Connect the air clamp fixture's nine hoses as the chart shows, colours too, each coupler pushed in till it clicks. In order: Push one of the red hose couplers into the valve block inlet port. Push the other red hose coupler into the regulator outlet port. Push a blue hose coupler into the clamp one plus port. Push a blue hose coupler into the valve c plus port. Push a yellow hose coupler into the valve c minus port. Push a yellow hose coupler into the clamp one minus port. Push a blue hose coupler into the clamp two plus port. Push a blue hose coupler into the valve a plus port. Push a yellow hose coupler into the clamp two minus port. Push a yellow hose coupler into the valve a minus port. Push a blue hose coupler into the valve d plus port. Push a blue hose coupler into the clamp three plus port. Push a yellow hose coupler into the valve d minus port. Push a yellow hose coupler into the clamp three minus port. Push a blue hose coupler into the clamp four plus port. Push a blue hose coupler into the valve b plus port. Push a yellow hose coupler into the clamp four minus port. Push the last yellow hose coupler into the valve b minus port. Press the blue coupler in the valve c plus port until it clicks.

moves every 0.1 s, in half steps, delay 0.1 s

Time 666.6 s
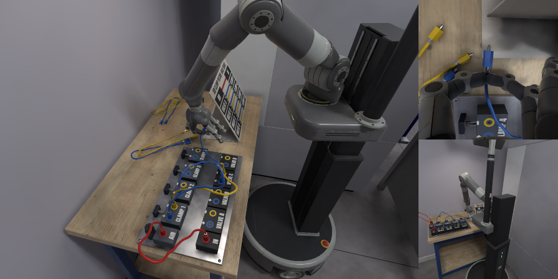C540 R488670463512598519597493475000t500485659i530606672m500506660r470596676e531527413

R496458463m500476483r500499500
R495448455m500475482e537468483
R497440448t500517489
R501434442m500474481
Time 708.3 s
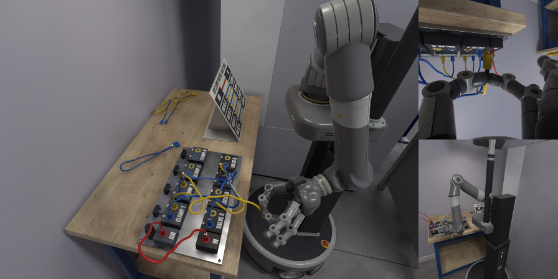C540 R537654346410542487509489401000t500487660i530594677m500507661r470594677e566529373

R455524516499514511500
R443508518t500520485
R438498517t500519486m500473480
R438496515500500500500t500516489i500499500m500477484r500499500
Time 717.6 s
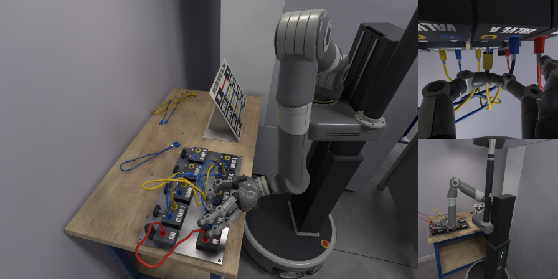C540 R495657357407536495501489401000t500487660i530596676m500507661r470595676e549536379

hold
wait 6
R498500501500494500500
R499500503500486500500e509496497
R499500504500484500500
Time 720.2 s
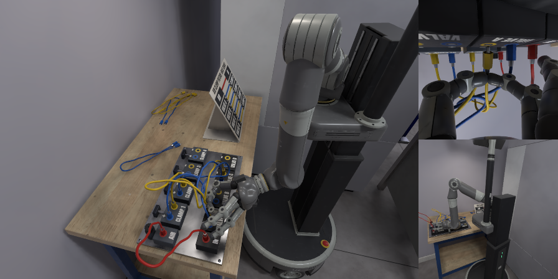C540 R495660356408535483514489402000t500487660i530595676m500507662r470594677e553537375

R498502501
R498504501e515504488
R498508501e518506485
R502508499
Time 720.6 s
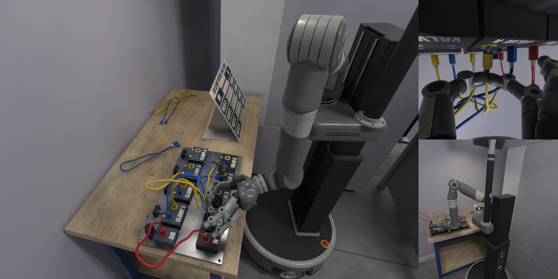C540 R495661357408535483514489402000t500487660i530594676m500507662r470594677e555537373

hold
R510504499t500513491m500482488
R518502498t500515490m500479486
R525504498t500517488m500477483
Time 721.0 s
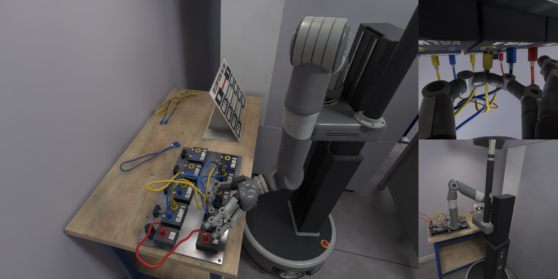C540 R495661356408535483514489402000t500487660i530594676m500507662r470594677e557538372

R525506498t500518487m500474481
R518512498t500520486m500472479
R509518497t500520485m500471477
R503522497
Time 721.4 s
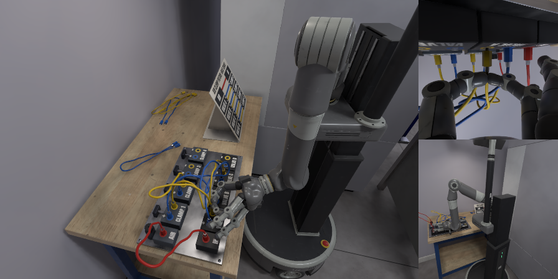C540 R499661357408534484513489402000t500487660i530594676m500507662r470594677e558538371

R503524497
Rt500520485
hold
hold
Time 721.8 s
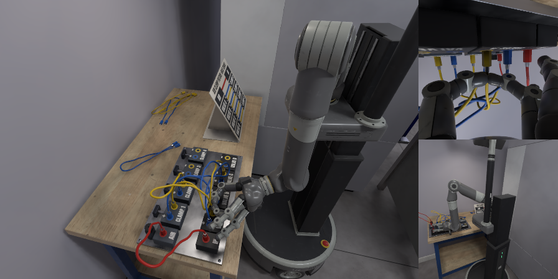C540 R499662356407534484513489402000t500487660i530594676m500507662r470594677e558540370

Rt500518487i500503499m500474480r500503498
Rt500507493i500515492m500489490r500515492
Rt500494497i500517491m500507497r500517491
Rt500489499i500525482m500513499r500522486
R502516499501500497500t500488500i500516489m500514500r500517487
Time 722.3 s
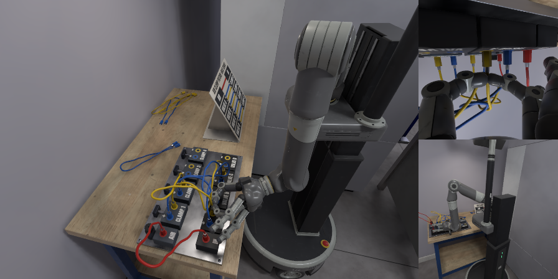C540 R499662356408534484513489402000t500487658i530606671m500509659r470606671e558540370

Rt500487502i500512490m500512501r500513490
Rt500488503m500504500
Rt500488504
Rm500498501
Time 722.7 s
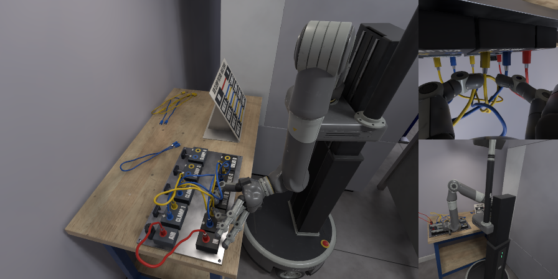C540 R499663356408535484513490401021t500479655i530624658m500523660r470625657e558540370

Rt500495502
hold
Rt500500501
Rt500502501
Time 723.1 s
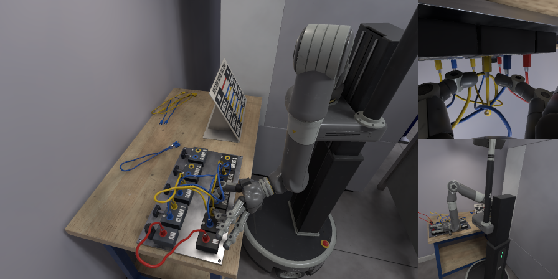C540 R499664356408535484513489401027t500470659i530625657m500521660r470625657e558541370

R503498501t500504501
R509494501t500504500
R519488500t500504500
R532484500t500503499
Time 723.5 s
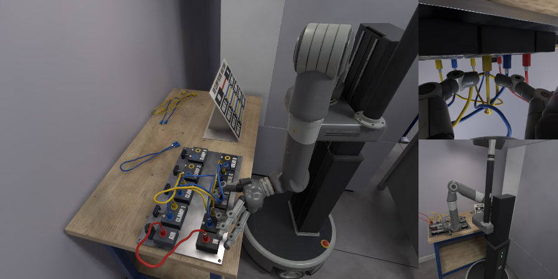C540 R500664356408536484513489401024t500473659i530625657m500521660r470625657e558540370

R547480501t500503499
R559474501
R571470497t500501499
R578466494
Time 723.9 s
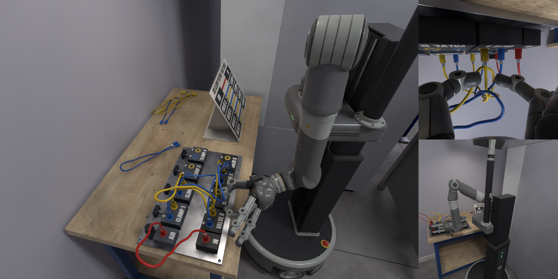C540 R508660356408536483514489401021t500476659i530625657m500521660r470625657e564536369

R580462492503502501500
R578458492506504500500
R563452491513510500500
R541444490523518500500
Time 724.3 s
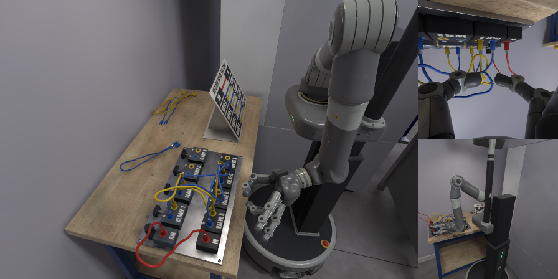C540 R525652355408536484513491401020t500477658i530625657m500521660r470625657e574528370

R520438491534526501500
R506434494540530501500
R500432494542532498500
R498432494541534496500
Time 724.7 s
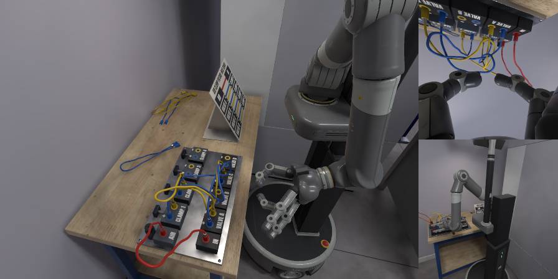C540 R533637354407536509496515401020t500477658i530625657m500521660r470625657e581519375

R496430495541534490500
R496430495538532483500
R494428496535532478500
R493426498531534474500
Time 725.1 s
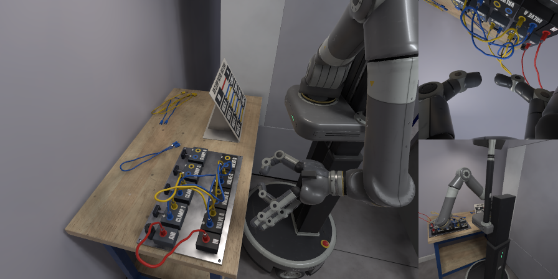C540 R533622353416535542476546414020t500477658i530625657m500521660r470625657e584514379

R493426498528534471500
R491428499526532470500
R490430501522530465500
R487432505514528459500
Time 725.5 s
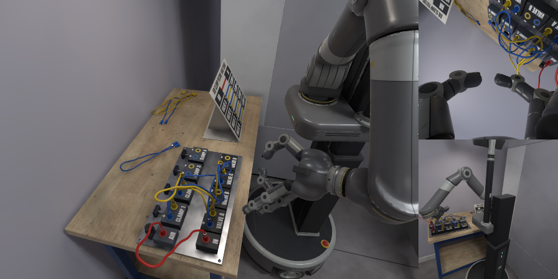C540 R533605354439540568471569434020t500477658i530625657m500521660r470625657e584513380

R482434510508526457500
R480434515506526456500
R474442522502526457500
R460456537496522459500
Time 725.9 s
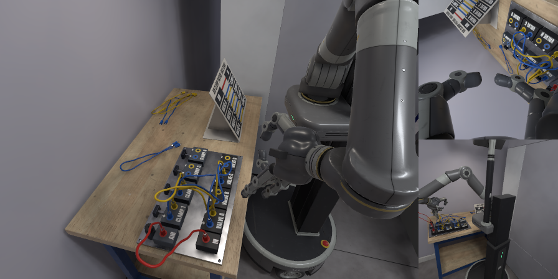C540 R530591356469550581485581444020t500477658i530625657m500521660r470625657e581512383

R442472560493518462500e450490534
R428484580490516465500
R419494589484514467500
R417498592479510469500
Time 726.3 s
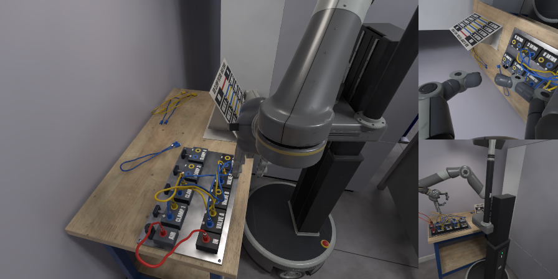C540 R519584368498559580501581441020t500477658i530625657m500521660r470625657e571509390

R418498594476508472500
R418496594474506475500
R420496593471504478500
R420498593470502481500
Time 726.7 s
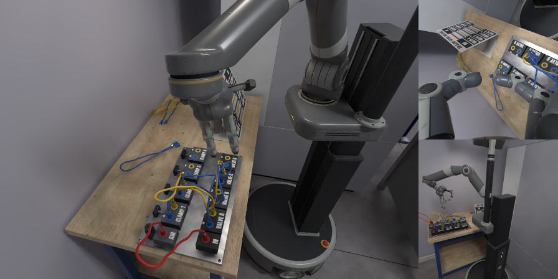C540 R502584388518571568514567427020t500477658i530625657m500521660r470625657e561507403

R421498595468500481500
R418498594465500485500
R418498594464498489500
R421496595464496493500
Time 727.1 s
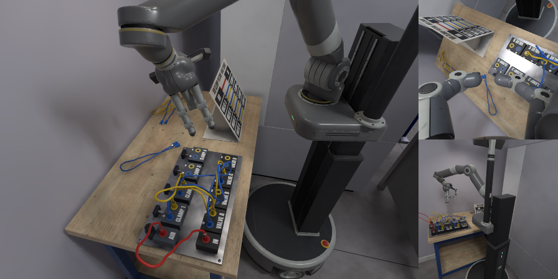C540 R486584406529580552522547415020t500477658i530625657m500521660r470625657e551507416

R423496594463494498500
R421498595464492500500
R424504592463492504500
R427514589462490507500
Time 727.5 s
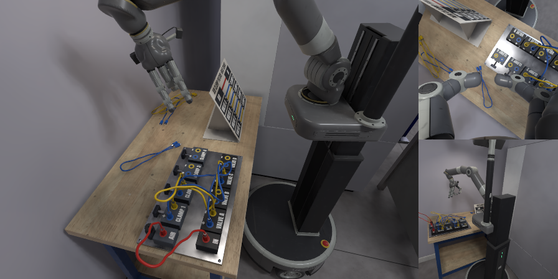C540 R466583429532591526528517405020t500477658i530625657m500521660r470625657e540512429

R436532579463488510500
R449560566463486517500
R462584549468488517500
R474602530475492515500
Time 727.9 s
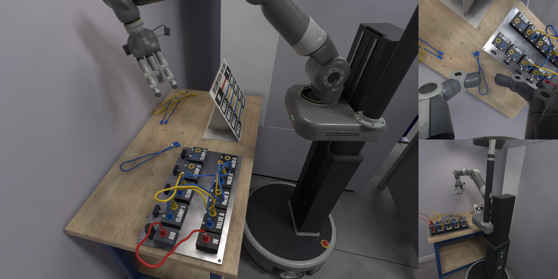C540 R453589444527596504534495406020t500477658i530625657m500521660r470625657e533517445

R484614514484494510500
R493620504
R498622501
R499620498499500504500
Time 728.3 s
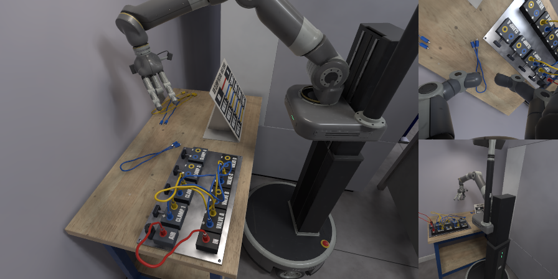C540 R448615451520598490541482410020t500477658i530625657m500521660r470625657e529522453

R499622498
R499622498
R499622498e466550499
R499620498
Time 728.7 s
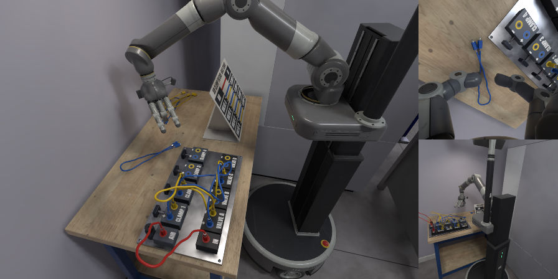C540 R447642452518598489541482411020t500477658i530625657m500521660r470625657e523531455

R501610497
R502594499
R501570497
R501544496
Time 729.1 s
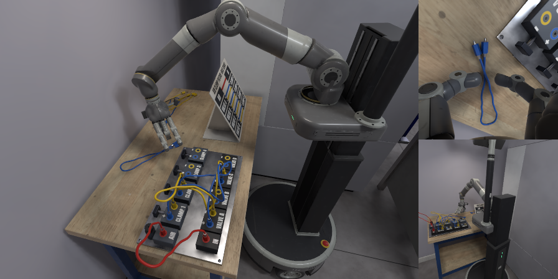C540 R447666452519598489541482411020t500477658i530625657m500521660r470625657e516543456

R501520496
R501506497
R502502499500500500500
hold
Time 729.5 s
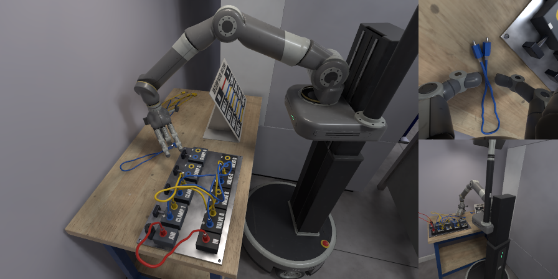C540 R447672452518598489541483411020t500477658i530625657m500521660r470625657e515547456

hold
R503512503497492499500t500505500m500495500
R506524506495482498500
R505532509494482496500
R504530507495484498500t500501499i500499501m500497498
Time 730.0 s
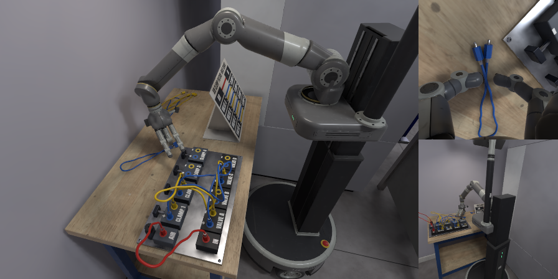C540 R448675452520597489547480414014t500480658i530625657m500517661r470625657e514549457

R504528505497490499500t500504497i500495504m500491495r500497503
R503524501t500499500i500500501m500498499r500499500
R500518500t500502499i500497503m500495498r500498502
R498510501t500500502i500503498m500504503r500502498
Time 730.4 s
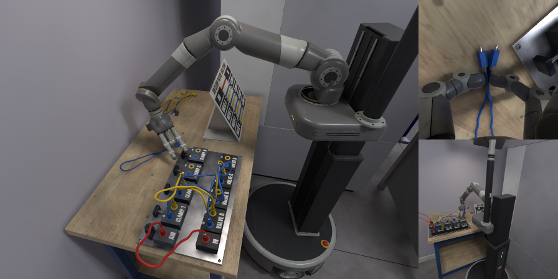C540 R448681453522597488553478418005t500483656i530622659m500511657r470623659e512555459

R500508500t500500501m500504502
R502508499i500502498
Rr500503497
hold
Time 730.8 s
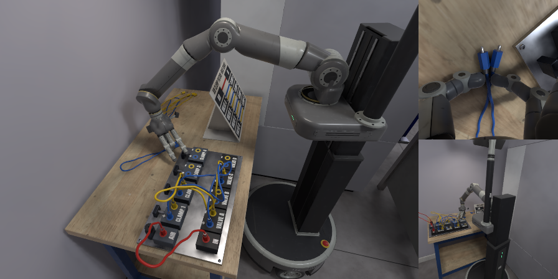C540 R448683453522597488553478418008t500483658i530625657m500514659r470622659e512556459

Rm500501501
hold
Rm500502501
R501496502
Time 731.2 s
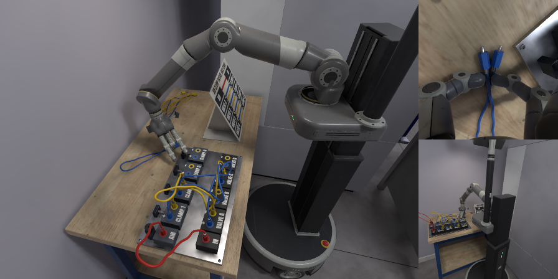C540 R448683453522597488553478418009t500483657i530625657m500515660r470622659e512556459

R499490503t500499501
R496490506
R494496508m500499500
R498504505
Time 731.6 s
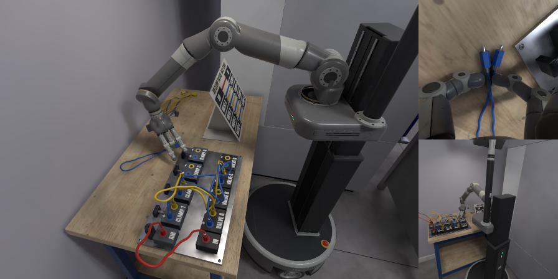C540 R448681454522597488553478418011t500482658i530625657m500516660r470622659e512556459

R499508503
R500508500
hold
R500502500
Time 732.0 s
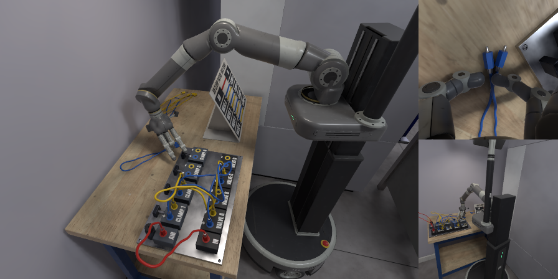C540 R447683455522597488553478418010t500482658i530625656m500515660r470622659e512557459

Rt500501500i500499501
hold
hold
Rt500505500m500495500r500503497
hold
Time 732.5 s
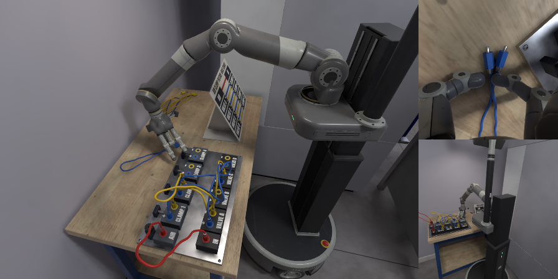C540 R447683455522597488553478418009t500482658i530626656m500515660r470622659e512557460

Rt500505500i500499501m500495500
Rt500504500m500495500r500503497
Rt500504500m500495500
Rt500499500m500495500
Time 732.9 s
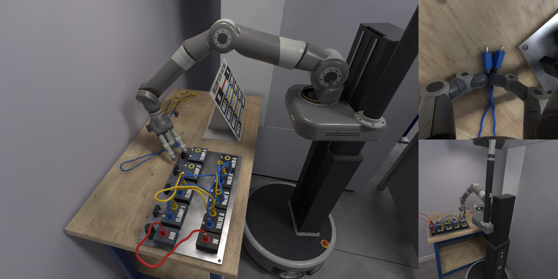C540 R447683455522597488553478418000t500487658i530626656m500511660r470621660e512557460

Rt500502498m500497498
Rt500508495i500495505m500488493r500501499
R498498501t500515490i500493506m500479485r500498502
R500494500t500519487i500493506m500473480r500494505
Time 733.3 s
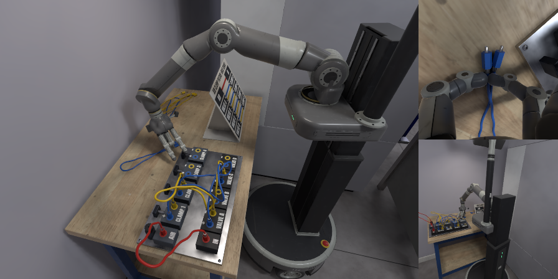C540 R447683455522597488553478418000t500487659i530625656m500509660r470621661e512557460

R498486501i500493506r500493506
R499478503i500492506r500492506
R500470500t500517488i500492506m500475482r500493505
R502464499t500514491i500492506m500479487r500493505
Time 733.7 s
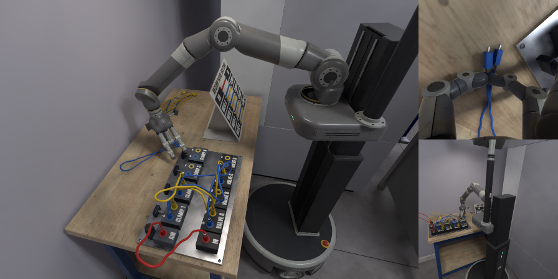C540 R447680455522597488553478418000t500488659i530618663m500509660r470613667e512555460

R500464500t500510493i500492505m500484490r500493504
R500472500t500509494i500492505m500486492r500496502
R500482500i500492505
R500494500499500498500i500492505r500497502
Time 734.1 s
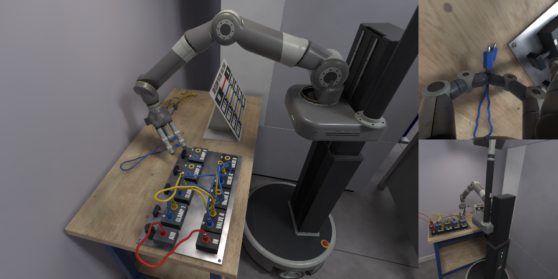C540 R447672455522597488553478418000t500488659i530608669m500509661r470605672e514550459

Ri500492505r500495503
Ri500494503r500496502
Rr500499500
Rr500499500
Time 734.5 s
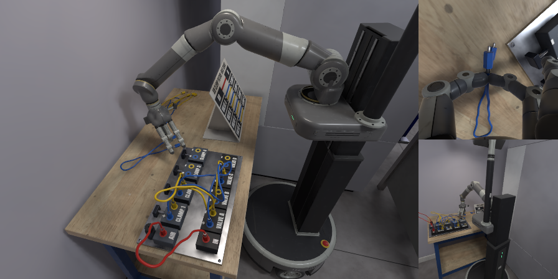C540 R447672455523597488553477418000t500488659i530598675m500509661r470600674e514550459

Ri500498501r500498501
Ri500497501r500496502
hold
hold
Rr500498500
hold
Rr500498500
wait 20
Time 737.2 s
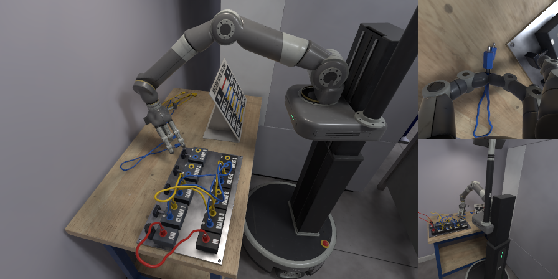C540 R447672455523597488553477418000t500488659i530594676m500509661r470594676e514550459

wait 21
R506486494511502507500
R513472489522502516500
R521456482533502522500t500511493m500484490
R525448481539502527500t500512492m500482488e551400402
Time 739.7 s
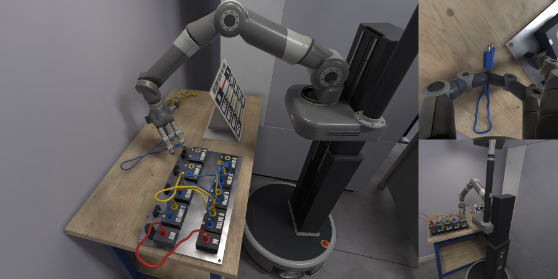C540 R449668454515599499553491416000t500488659i530594676m500509661r470594676e516543455

R526442478539502533500t500514490m500479486e564400391
R528440478536500538500t500516489m500477484e574410402
R528444484528496537500t500517488m500475482
R525450487520494533500t500519486m500472479
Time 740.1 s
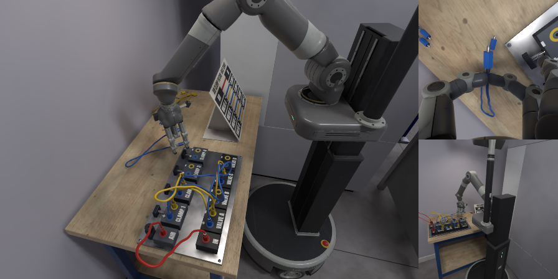C540 R454656449489596525550527418000t500488659i530595676m500509661r470594676e530521435

R522456484515494531500
R519462483509494526500
R517466488506492523500
R516468492503490522500
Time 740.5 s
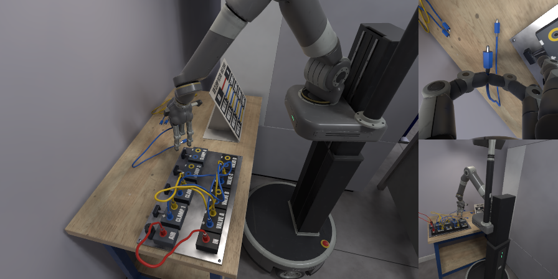C540 R458646446466589532545545423000t500488659i530595676m500508661r470594676e544511420

R516470492503492520500t500518488m500475482r500500501
R518470490500490519500t500517488i500499500m500476483
R525472485496486518500t500518487m500473481
R528474484492484520500t500519486m500472479r500499500
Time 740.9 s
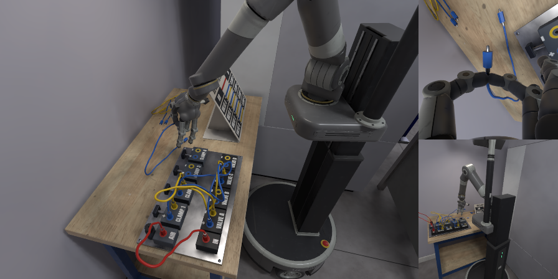C540 R462639444451582529544552427000t500488660i530594676m500508661r470595677e556507409

R530474483490484520500i500501500e552512425
R538478474486480520500e548502454
R556484466479470518500
R569492461471464508500
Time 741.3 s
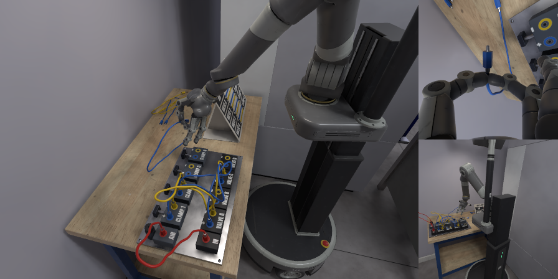C540 R470634438436576512548551428000t500488660i530595676m500508661r470594677e568507396

R572498456469462496500
R565502456471466484500
R555500462476472479500
R546500467481476475500
